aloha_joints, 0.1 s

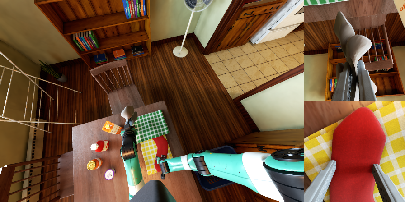R joints -66 3 48 0 -50 120, 87 -3 774, 1 1 -100, 81 59 1, 64. L joints -25 7 94 -1 -54 1, 437 -5 1037, 66 -30 -68, 42 91 0, 10. Torso joints 576. Base. Camera 242 -37 1706, 27 -24 -93, -66 -75 0
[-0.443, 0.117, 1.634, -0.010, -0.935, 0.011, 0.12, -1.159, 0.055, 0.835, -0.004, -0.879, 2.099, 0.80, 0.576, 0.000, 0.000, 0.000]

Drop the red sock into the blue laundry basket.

[-0.443, 0.116, 1.635, -0.009, -0.934, 0.011, 0.07, -1.160, 0.091, 0.748, -0.003, -0.839, 2.100, 0.80, 0.576, 0.000, 0.000, 0.000]
